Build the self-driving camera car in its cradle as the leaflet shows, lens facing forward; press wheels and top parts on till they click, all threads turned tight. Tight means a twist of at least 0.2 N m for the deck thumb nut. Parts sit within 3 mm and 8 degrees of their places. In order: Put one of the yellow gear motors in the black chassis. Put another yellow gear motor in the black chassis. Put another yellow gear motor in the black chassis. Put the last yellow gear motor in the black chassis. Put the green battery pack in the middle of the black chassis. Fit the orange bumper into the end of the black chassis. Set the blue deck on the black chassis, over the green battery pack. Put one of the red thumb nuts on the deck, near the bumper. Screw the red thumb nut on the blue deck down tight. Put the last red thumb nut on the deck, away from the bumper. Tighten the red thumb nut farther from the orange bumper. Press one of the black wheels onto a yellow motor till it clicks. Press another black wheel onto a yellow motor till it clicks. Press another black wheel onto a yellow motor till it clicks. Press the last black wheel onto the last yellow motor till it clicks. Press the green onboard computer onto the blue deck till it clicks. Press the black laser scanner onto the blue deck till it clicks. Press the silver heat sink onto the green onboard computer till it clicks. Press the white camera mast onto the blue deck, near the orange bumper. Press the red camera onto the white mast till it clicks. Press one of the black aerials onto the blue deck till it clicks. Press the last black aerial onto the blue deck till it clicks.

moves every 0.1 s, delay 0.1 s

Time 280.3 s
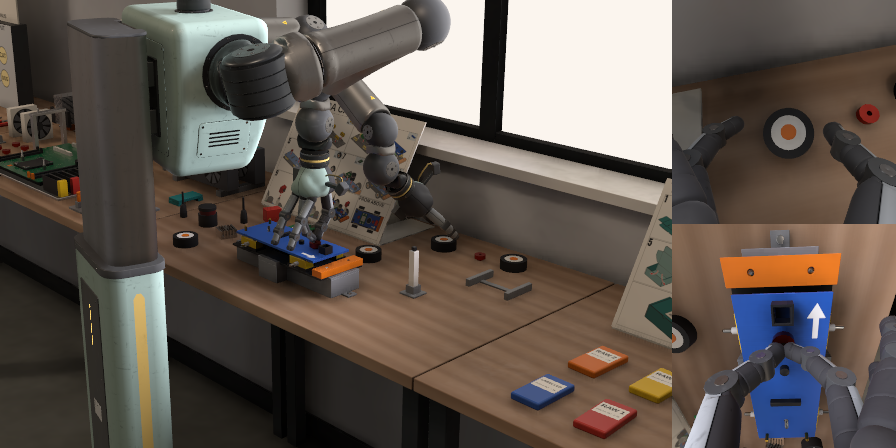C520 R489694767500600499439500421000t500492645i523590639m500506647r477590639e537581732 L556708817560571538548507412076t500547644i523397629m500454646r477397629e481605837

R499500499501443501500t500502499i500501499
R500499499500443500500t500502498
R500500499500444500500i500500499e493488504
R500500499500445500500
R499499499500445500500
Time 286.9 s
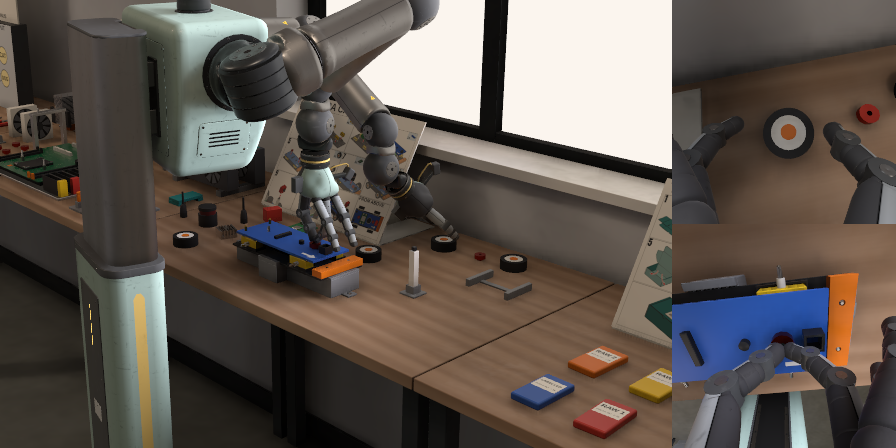C520 R489694767500600499574499433000t500492645i523591638m500506647r477590638e532572735 L556708817560571538548507412076t500547644i523397629m500454646r477397629e481605837

R499499500501444500500t500502499
R499500499500444500500e491488505
R500502499500444500500t500502498
R500503500500448500500
R500502499500468500500t500503498m500494497
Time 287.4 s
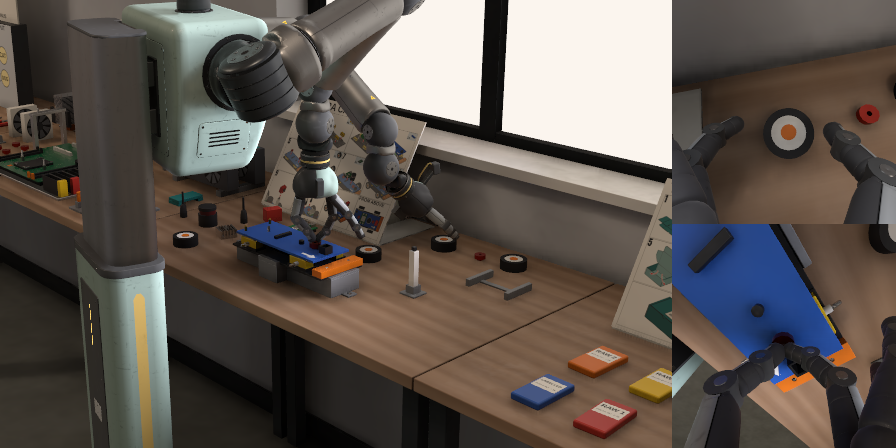C520 R489695768500600500595500531000t500492644i523591638m500506646r477590638e527566737 L556708817560571538548507412076t500547644i523397629m500454646r477397629e481605837

R499502499i500498501r500498501
R499502499500498501500m500494498
Ri500497502r500497502
Rt500504499
R499502499500505500500m500493498
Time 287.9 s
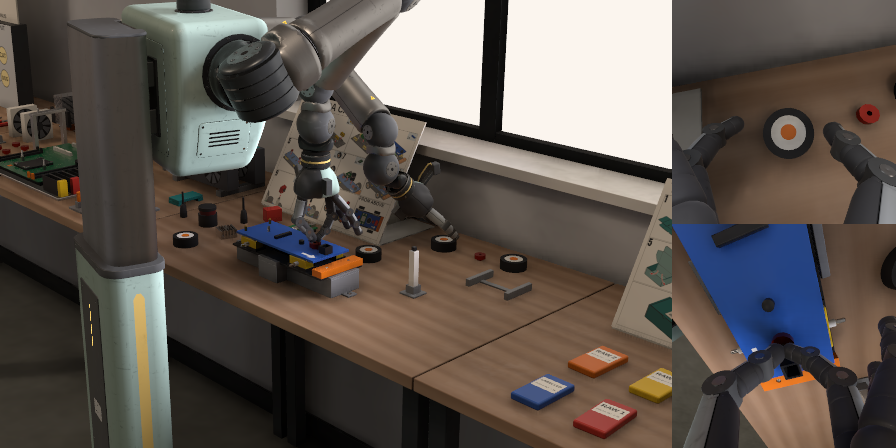C520 R489695768500600500587500549000t500492644i523588640m500506646r477588640e526565738 L557708817560571538548507412076t500547644i523397629m500454646r477397629e481605837

R499505499500524499500e505508500
R499507498500545499500i500499500e508514499
R499508498500555500500r500499500e511518497
R499508499500557500500e512519497
R499508499499557500500e512520497
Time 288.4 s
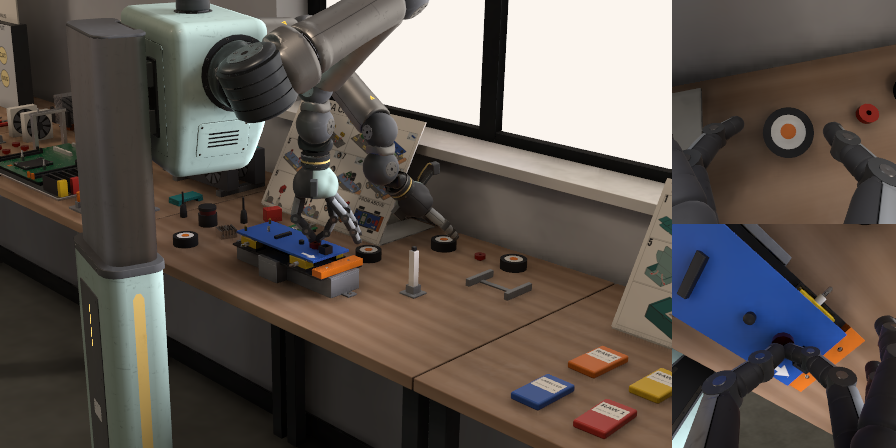C520 R489695767500600500599500486000t500492644i523586641m500506646r477586641e529568737 L556708816560571538548507412076t500547644i523397629m500454646r477397629e481605837

R499508499499558500500e511520497
R499508499500558500500
R499508499500558499500
R499508499499557500500
R499508499499557500500e507519498
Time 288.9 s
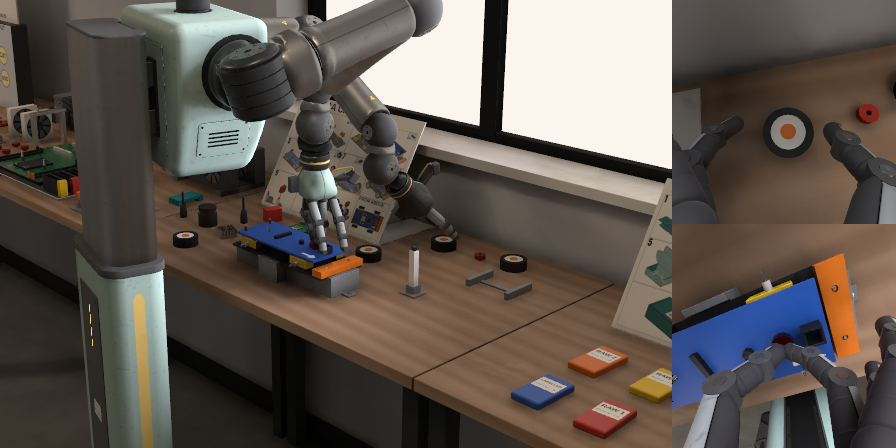C520 R489695767500600500535500406000t500493644i523586640m500506646r477586641e534575734 L556708816560571538548507412076t500547644i523397629m500454646r477397629e481605837

R499508499499557500500e505518499
R499508500499557500500e508519497
R499508500500558500500e507520497
R499508500500557500500e505520498
R499508500500558500500e507520496
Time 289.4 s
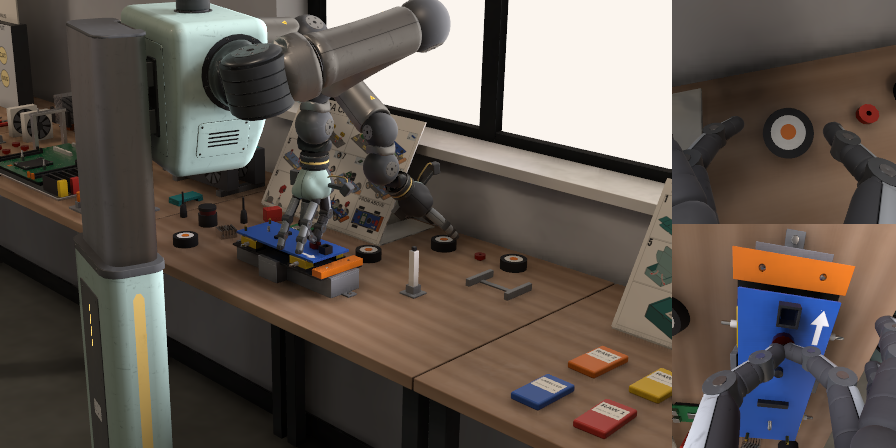C520 R489695767500600500436501423000t500493644i523586640m500506646r477586641e538582732 L556708816560571538548507412076t500547644i523397629m500454646r477397629e481605837

R499508500499557500500e506520497
R499508500499557500500e506518497
R499508500500558500500e506518496
R499508500500558500500
R500508500500557500500
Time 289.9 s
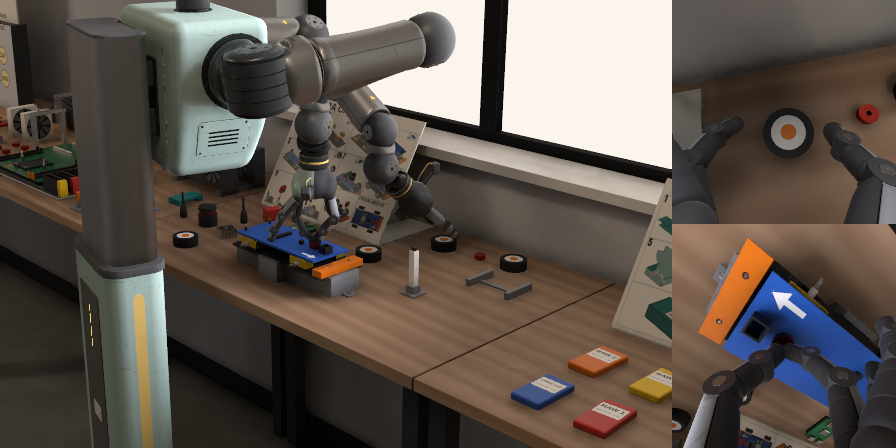C520 R488695767501600500402501519000t500493644i523586640m500506646r477586641e540588730 L556708817560571538548507412076t500547644i523397629m500454646r477397629e481605837

R500508500500558500500
R500508500500557501500e503512496
R500508500500557501500e501501499
R500508500500557500500e500506500
R500508500500557500500e501513498
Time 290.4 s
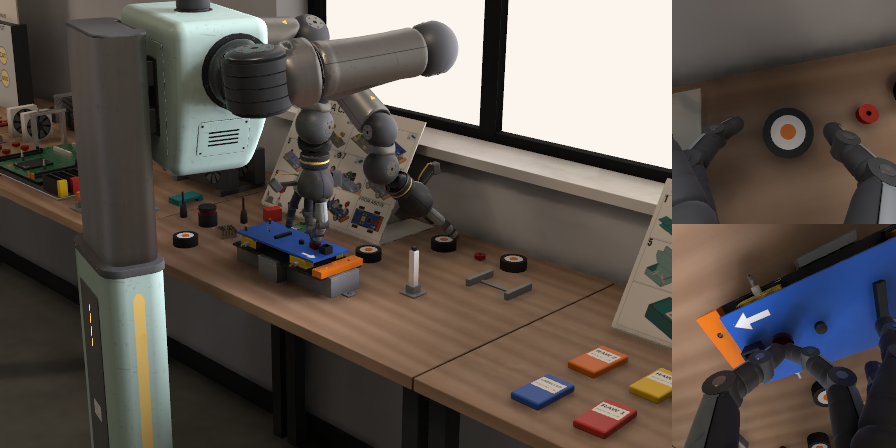C520 R488695768500600500469500595000t500492644i523586640m500506646r477586641e541592729 L556708816560571538548507412076t500547644i523397629m500454646r477397629e481605837

R500507499500549500500
R500503499500510500500
R499499499500469500500
R499498499500449500500e498489502
R498499499500444500500t500505499
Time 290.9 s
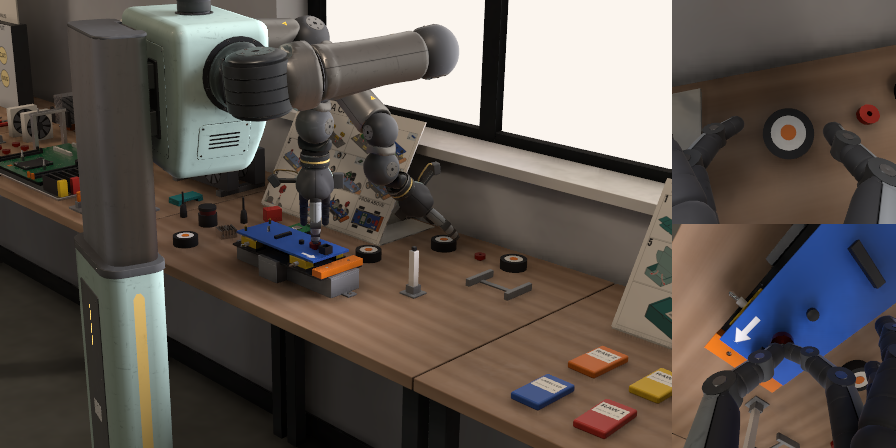C520 R489695768500600500485500599000t500492644i523586640m500506647r477586641e541593728 L557709817560571538548507412076t500547644i523397629m500454646r477397629e481605837

R498499499501444500500
R499499498500444501500e497488502
R500500499500444501500
R500500499501443500500e499496500
R499500498501445500500
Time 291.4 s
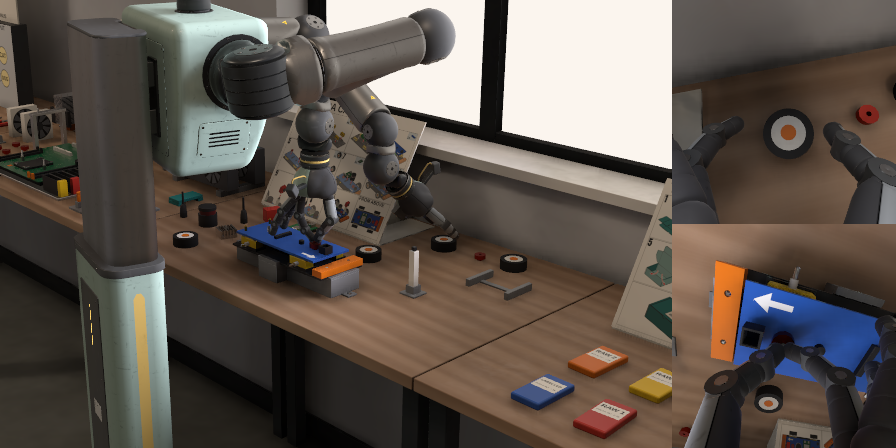C520 R489695768500600500406500535000t500492645i523586640m500506647r477586641e540587730 L556708817560571538548507412076t500547644i523397629m500454646r477397629e481605837

R499499499500444500500t500503499i500501500m500494498r500501500
R500499499500444500500i500502499r500502499
R500500499500445500500i500503499m500495497r500503499e496487503
R499500499500444500500t500503498i500502499m500494497r500503498
R500500499501444500500i500502499
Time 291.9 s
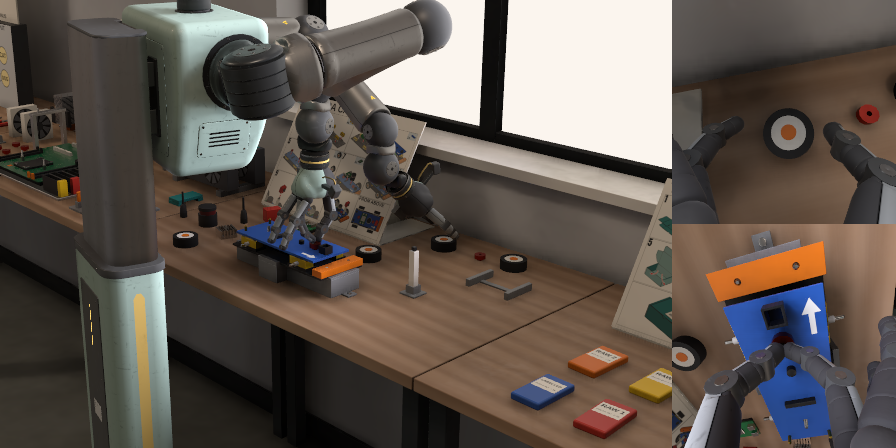C520 R489695767500600500424500435000t500492645i523589639m500506647r477589639e538582731 L557708817560571538548507412076t500547644i523397629m500454646r477397629e481605837

R500500499501443500500m500495498e495488502
R500499499500444500500i500501499
R499499499500444500500t500504498m500493497
R499500499500445501500i500499500r500499501e494488503
R500500499500444501500i500498501r500498502
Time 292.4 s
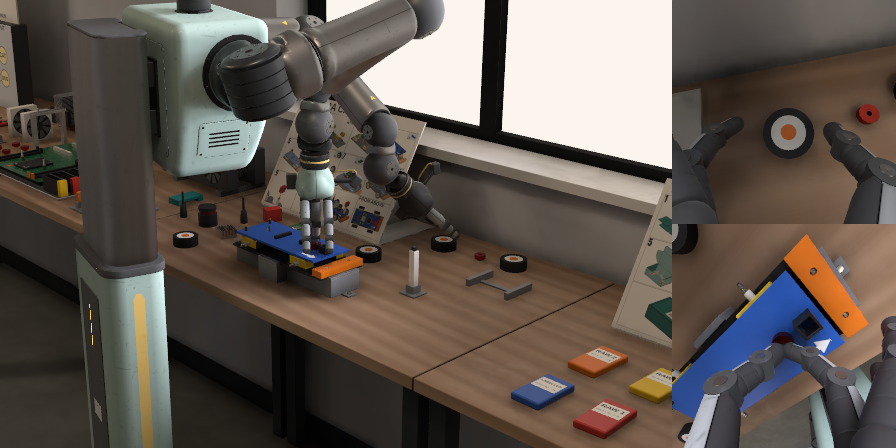C520 R489695767500600500520500402000t500492644i523590638m500506647r477590638e535576733 L557708817560571538548507412076t500547644i523397629m500454646r477397629e481605837

R500499500501444500500t500505499i500497502m500492497r500497502
R499499500501445500500
R499500499500444500500e491488505
R500500499500444500500t500503499m500494498
R500500499500445500500t500505498i500501499m500492497r500501499
